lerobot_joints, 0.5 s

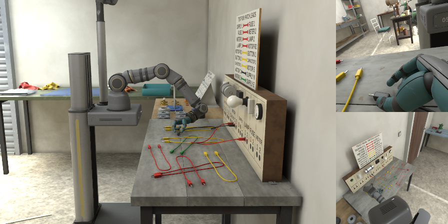R joints 0 69 -8 72 148 -93 40, 403 -191 22, -16 -84 -53, -98 18 0, 13, tips 13 21 104, 13 57 105, 5 36 63. Torso joints 561. Base. Camera 355 -1961 499, 0 98 -21, 100 0 0
{"j1.pos": 0.2, "j2.pos": 68.8, "j3.pos": -8.2, "j4.pos": 71.7, "j5.pos": 147.6, "j6.pos": -93.2, "j7.pos": 39.6, "grip.pos": 16, "thumb_x.pos": 13.0, "thumb_y.pos": 21.0, "thumb_z.pos": 104.4, "index_x.pos": 13.1, "index_y.pos": 56.9, "index_z.pos": 105.2, "middle_x.pos": 5.3, "middle_y.pos": 36.4, "middle_z.pos": 62.8, "t1.pos": 560.6, "forward.pos": 0.0, "left.pos": 0.0, "turn_left.pos": 0.0}

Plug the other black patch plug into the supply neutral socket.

{"j1.pos": 2.5, "j2.pos": 70.7, "j3.pos": -5.6, "j4.pos": 70.4, "j5.pos": 145.4, "j6.pos": -93.1, "j7.pos": 40.9, "grip.pos": 0, "thumb_x.pos": 15.4, "thumb_y.pos": 44.6, "thumb_z.pos": 96.7, "index_x.pos": 16.4, "index_y.pos": 34.3, "index_z.pos": 97.5, "middle_x.pos": 5.4, "middle_y.pos": 36.4, "middle_z.pos": 58.6, "t1.pos": 560.9, "forward.pos": 0.0, "left.pos": 0.0, "turn_left.pos": 0.0}
